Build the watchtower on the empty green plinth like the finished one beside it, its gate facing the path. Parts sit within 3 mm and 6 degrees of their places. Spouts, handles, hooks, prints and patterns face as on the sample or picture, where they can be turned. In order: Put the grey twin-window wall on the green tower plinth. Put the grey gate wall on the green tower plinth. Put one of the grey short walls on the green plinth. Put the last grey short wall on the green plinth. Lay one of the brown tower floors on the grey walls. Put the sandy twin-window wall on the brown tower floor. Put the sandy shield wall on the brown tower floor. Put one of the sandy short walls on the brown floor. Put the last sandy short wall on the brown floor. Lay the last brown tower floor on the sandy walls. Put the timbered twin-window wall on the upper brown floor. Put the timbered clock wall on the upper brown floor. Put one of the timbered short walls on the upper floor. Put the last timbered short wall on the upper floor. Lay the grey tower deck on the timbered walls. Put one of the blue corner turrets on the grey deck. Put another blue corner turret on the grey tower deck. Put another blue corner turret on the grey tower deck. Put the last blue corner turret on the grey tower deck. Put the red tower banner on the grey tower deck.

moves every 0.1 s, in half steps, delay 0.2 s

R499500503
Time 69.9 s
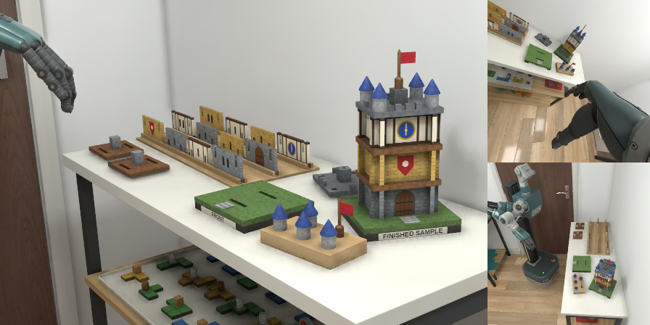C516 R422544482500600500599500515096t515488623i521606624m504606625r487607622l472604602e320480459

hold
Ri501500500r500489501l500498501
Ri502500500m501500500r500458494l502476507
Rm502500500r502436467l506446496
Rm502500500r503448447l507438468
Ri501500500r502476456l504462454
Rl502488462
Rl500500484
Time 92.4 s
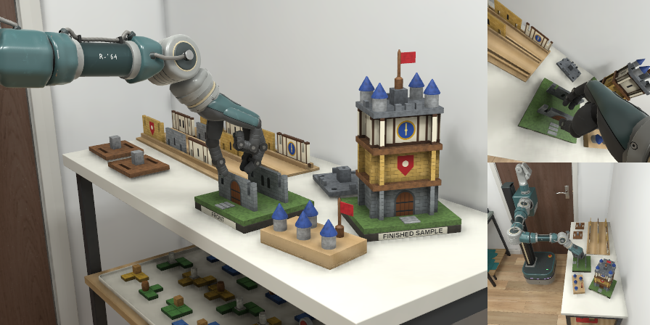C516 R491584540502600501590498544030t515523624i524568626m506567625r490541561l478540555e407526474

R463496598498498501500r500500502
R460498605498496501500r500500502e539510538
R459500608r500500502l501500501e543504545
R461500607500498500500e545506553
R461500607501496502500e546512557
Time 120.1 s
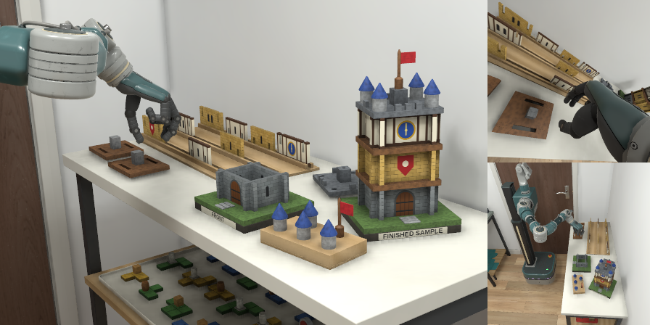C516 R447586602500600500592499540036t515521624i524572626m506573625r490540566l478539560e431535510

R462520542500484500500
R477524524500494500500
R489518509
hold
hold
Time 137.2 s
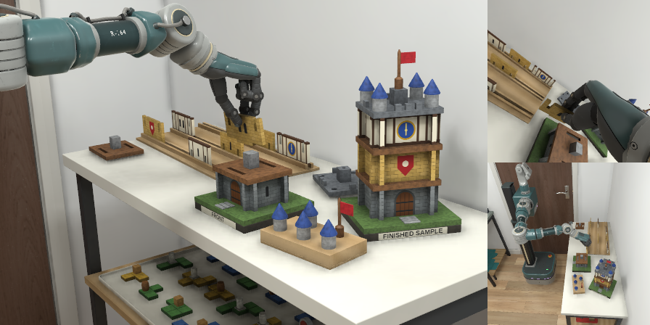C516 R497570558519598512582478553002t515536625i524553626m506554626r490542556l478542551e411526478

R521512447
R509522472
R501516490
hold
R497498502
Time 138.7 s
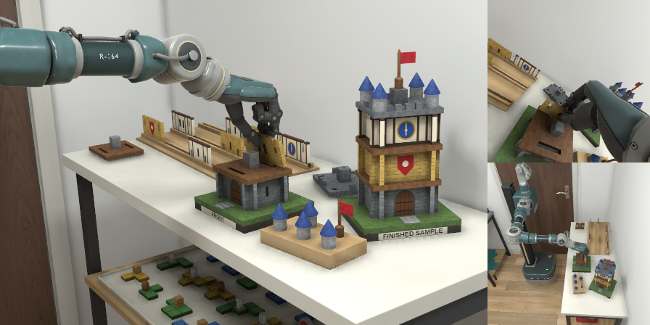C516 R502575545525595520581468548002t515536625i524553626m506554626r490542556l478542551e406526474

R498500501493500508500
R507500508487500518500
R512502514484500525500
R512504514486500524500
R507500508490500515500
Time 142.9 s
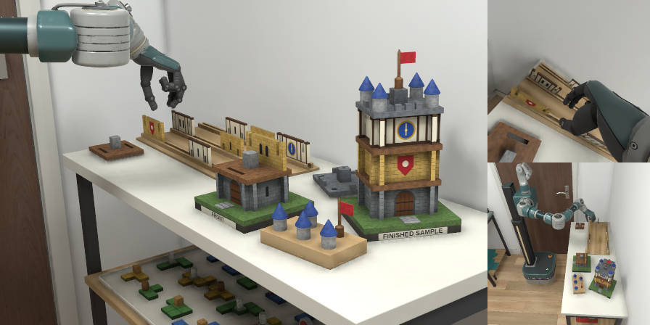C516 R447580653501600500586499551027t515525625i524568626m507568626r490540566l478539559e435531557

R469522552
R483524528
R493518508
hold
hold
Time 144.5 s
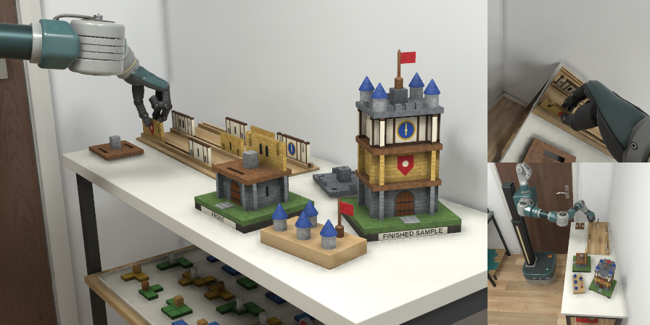C516 R441593665500600500586500551004t515535625i524554626m507555626r490540566l478539559e430537570

Rt501511496i498494498m499497498r500500497l501501498
Rt501514496i498493498
R497496499t501512496m500496498r500500497l501501497
R497484499r500500497
R498470497i498492497l500500498
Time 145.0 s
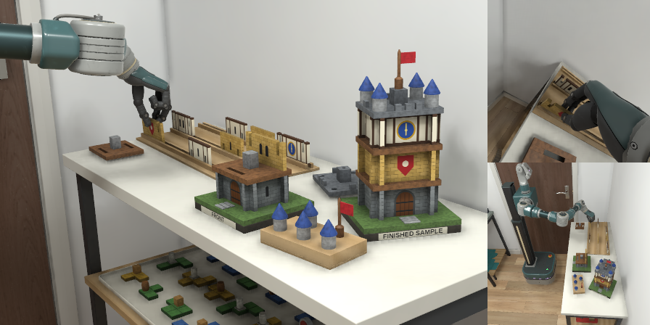C516 R441593665500600500586500551003t515536625i524554626m506554625r490540563l479540558e430537570

R501462481r500500497l500500498
R503464457e517474461
R508470429r500501497l500501498
R512478406502498499500
R512484395503498496500r500501498l500501498
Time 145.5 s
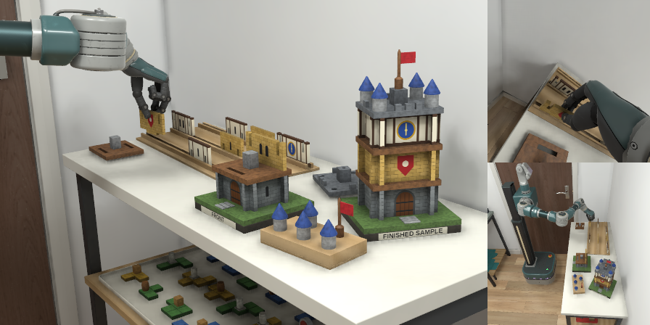C516 R442586659501600500586499551002t514536624i524553626m507555625r490540560l479540554e434532561

R513486392
R514486394502500495500r500501498l500501498e506488391
R516486393502498495500
R517484392502498495500
R520486393503498496500t503512496r499502499
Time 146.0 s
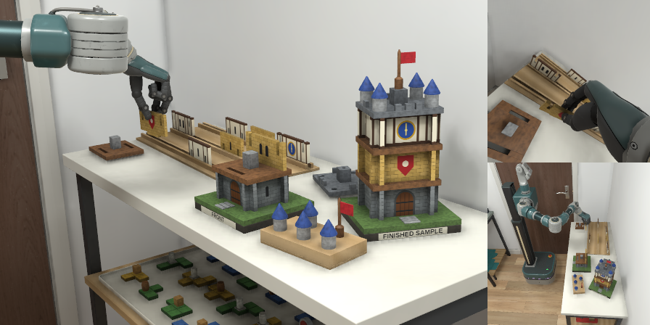C516 R446582632504600503586495552002t514536624i524553626m507555625r490541557l478542552e436530533

R522486396503500496500
R527486396502500495500e464484387
R529486397502498495500
R531486396503498496500
R535486398503498496500
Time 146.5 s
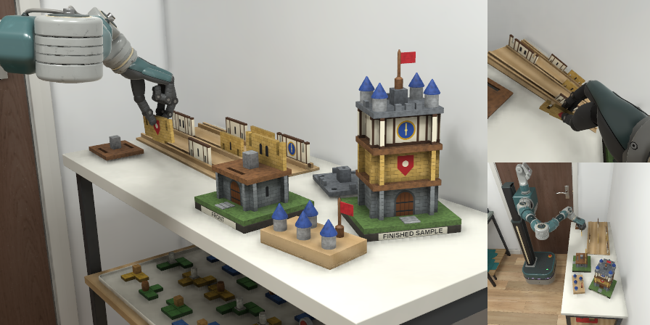C516 R452579605508600505585490552002t515536624i524553626m507555625r489543556l478542551e429528503

R538484401502500495500
R541484401502500495500
R544486402503498496500
R549486404503498496500
R553486406503500494500
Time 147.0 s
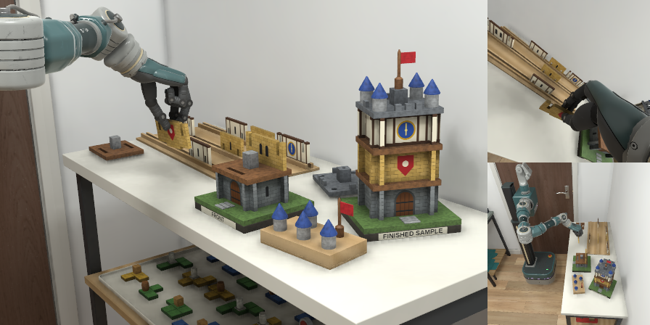C516 R463575578512599507584486553002t515536624i524553626m507555625r489543556l478542551e413526480

R557484409503500494500
R557486409
R557486409503498496500
R555486410502498495500
R548490418
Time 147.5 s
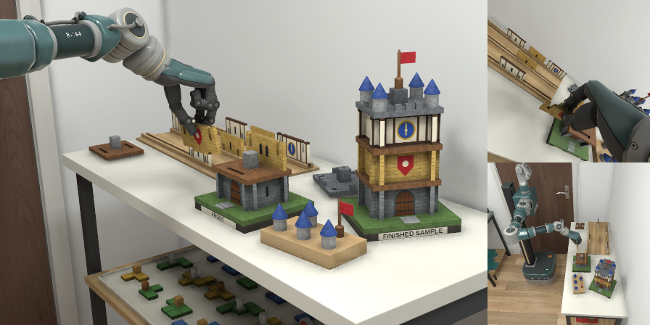C516 R477572554515598510582482554002t515536624i524553626m507555625r489543556l478542551e400524469

R541498434501500497500
R527510455
R514518476
R502514492
hold
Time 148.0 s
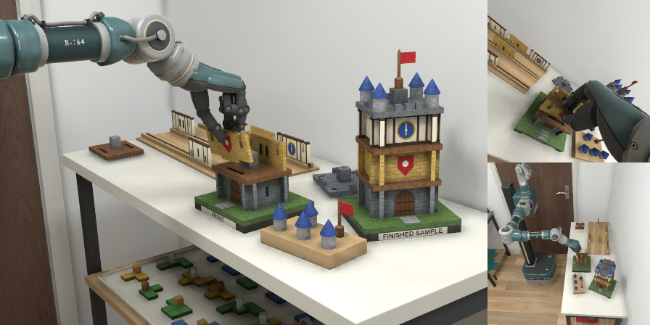C516 R489572537517598512582479554002t515536624i524553626m507555625r489543556l478542551e397523467

hold
R497498502
hold
R497498502504504500500
R497498504511512499500
R497500502510514497500
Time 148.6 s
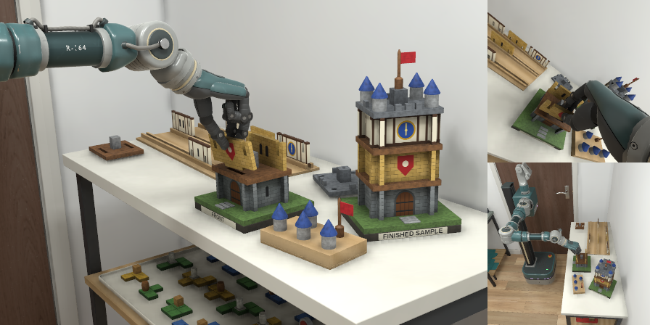C516 R489573537518598512582479553002t515536624i524553626m507555625r489543556l478542551e396523467

R497506502
R497510499
R498510501500500500500
R496506500
R492502498
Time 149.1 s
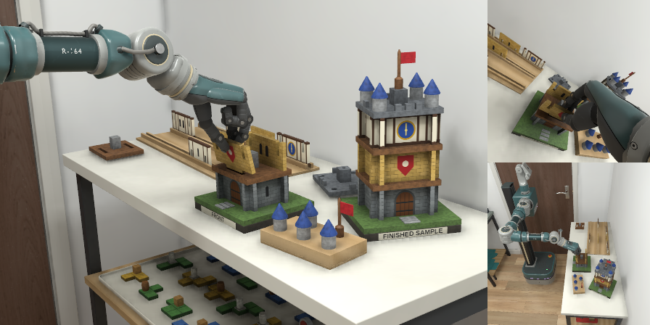C516 R489575537520597515585475547002t515536624i524553626m507555625r489543556l478542551e396523466

R495500498497500506500
R502502503490500515500
R511502512487500521500
R515504515483500523500
R513502511486500519500
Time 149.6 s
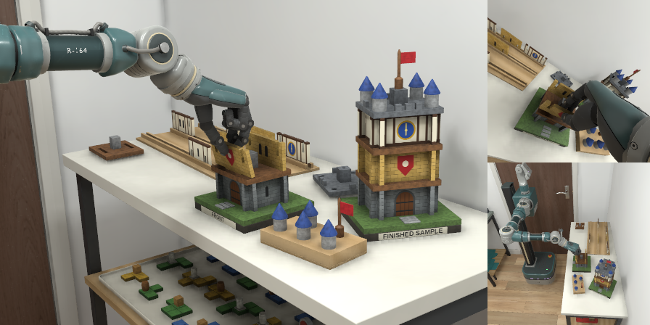C516 R489576537511599510587485548002t515536624i524553626m507555625r489543556l478542551e399524469

hold
R498500501
hold
hold
Rt502506498i499496498m500498499
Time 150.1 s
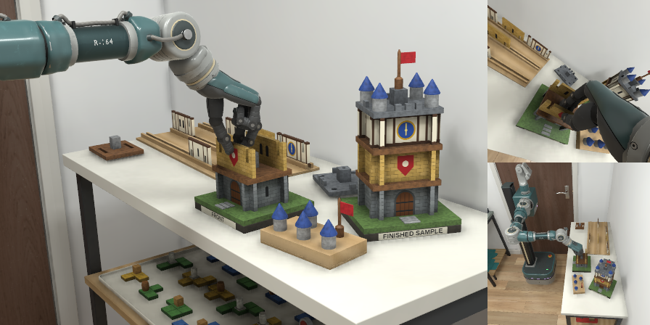C516 R491577538502600504587496548003t515536624i524553626m507555625r489543556l478542551e405525472

R498498501t499500500i500499500m500499500
Rt500499500i500501500m500501500
Rt500499500i500502500m500502500
Rt500498500i500503500m500503500
R496496500t500498500i500503500m500503500
R496482500t500492500i500511500m500508500r500498504l501498502
R497464502t501491500i500513500m500510500r500499503l500499503
R497452511t501494500i500510500r500498507l501498505
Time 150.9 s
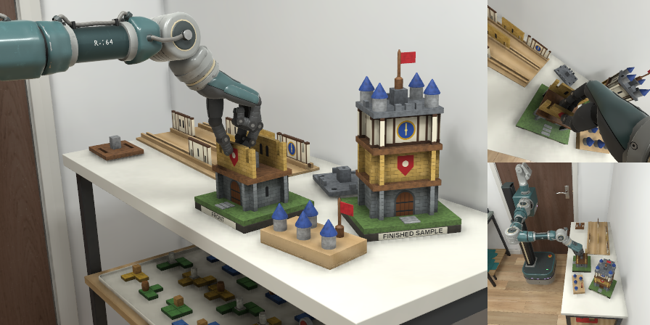C516 R491576538502600504587496548010t514533624i524557626m507558625r489543556l478542551e404525472

R497452523r500500504l500499503
R495466549r500499503l500500502e524496519
R495484574r500500502l500500502e537496530
R494502595r500500502
R493516602498498501500r500500502
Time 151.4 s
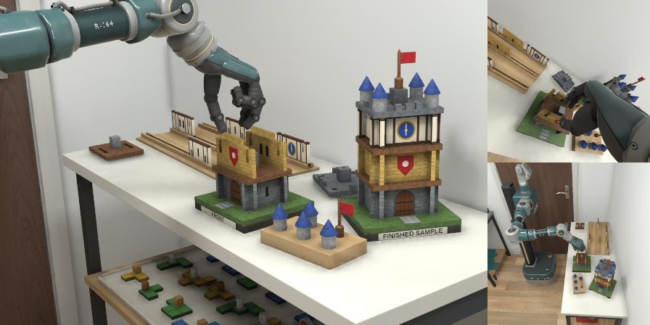C516 R491567543503600504588496548027t515526624i524568626m507568625r490541562l478540556e407524474

R492522605r500500502l501500501
R492522605498500501500l501500501
R492522605498500501500
R492522605r500499501l500500501
R492524605498498501500l500499501e545490573
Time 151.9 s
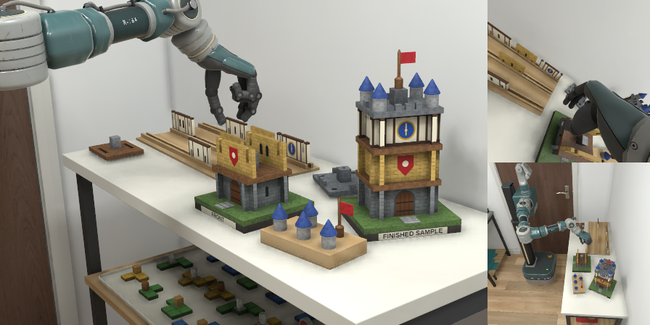C516 R490571571501600503587497549027t515526624i524568626m507568625r490541565l479540558e422527491

R494524604e543484577
R494518604499498498500e537498582
R491522603e533510584
R492522605498498501500e528508587
R493524602
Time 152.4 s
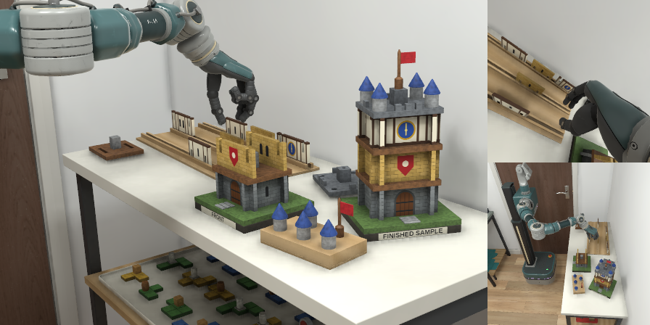C516 R489577598501600501586499550027t515526624i524568626m507568625r490540566l478539559e432526512

R494522595
R494528579
R495530553
R497526527
R497516511
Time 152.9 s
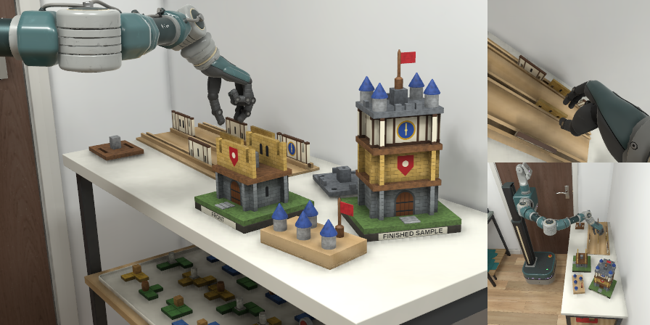C516 R488584621500600500586500551027t515526624i524568626m507568625r490540566l478539559e436530532

hold
hold
hold
R497508499t500505500i500493500m499495500
R497520499
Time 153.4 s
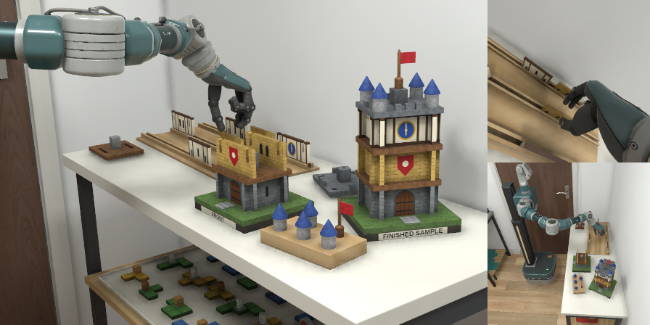C516 R488587624500600500586500551027t515526624i524568626m507568625r490540566l478539559e436531533

R497528499t500505500i500493499m500495500
R498528501t500505500i500493499m500495500
R497522499t500505500i500494500m500495500
R497516499t500505500m500495500
Rt500505500i499495500m500495500
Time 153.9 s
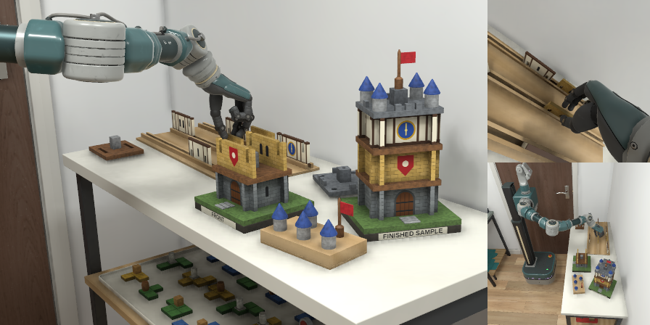C516 R488594624500600500586500551011t515533625i524558625m506560625r490540566l478539559e436534534

Rt500505500i499494500m500495500
Rt499500500i500498500m500495500
Rt500503499i500497499m500499499
Rt500508498i499495498m500498499r500500499
Rt501513496i498494498m500497498r500500497l501500497
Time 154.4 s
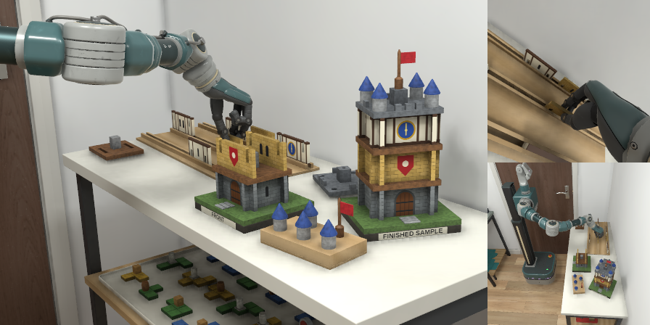C516 R488594624500600500586500551005t515535625i524554626m506554626r490540566l478539559e436535534

R498496501t501514496i498493498m500496498
R497484499i498492497r500500497
R497466499t501512496m499495498r500500497l501501497
R499442487499502498500e501468486
R501426472499504498500r500500497
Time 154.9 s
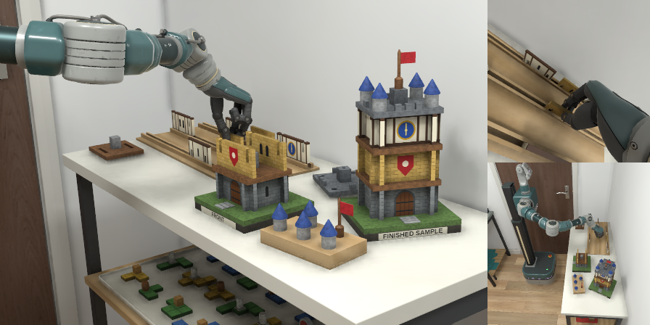C516 R488592623500600500586500551002t515537625i524554626m507555625r490540562l479539556e436534533

R506426449499514498500t502512496m500495497r500501497l500500498
R509438431501526497500
R511454425503534496500r500501497l500500498
R509466431503538496500
R507474434500538496500
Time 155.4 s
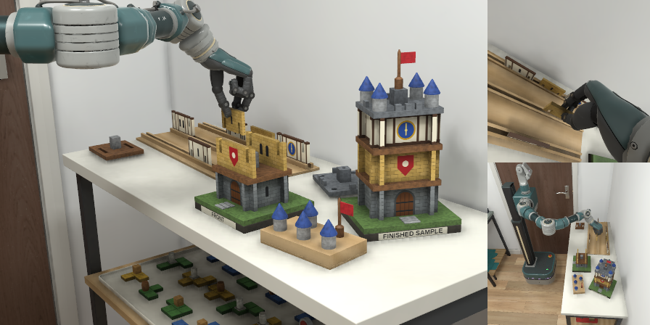C516 R490576610503600501593497536002t515537625i524554626m507555625r490541558l479540553e435526523

R507476434500538496500r500501499l500501499
R509476433500538496500
R509476431500538496500e493488472
R508476432499538494500r500501499l500501499e492488473
R509476433499538494500e492490477
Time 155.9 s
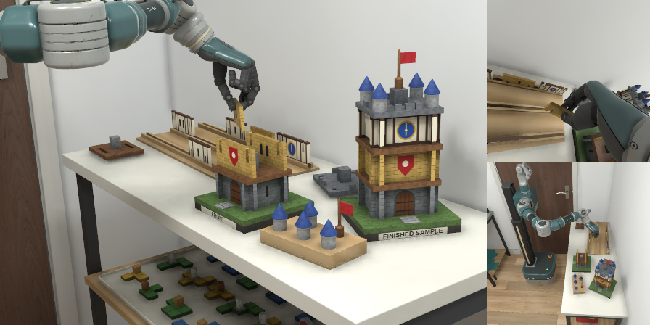C516 R493570592507600500600493503002t515537625i524554626m507555625r490542557l478541551e433524514

R509478433499538494500e493496479
R509476433497538495500e494490485
R509474433497538495500
R509476433497538495500
R509476433498538497500
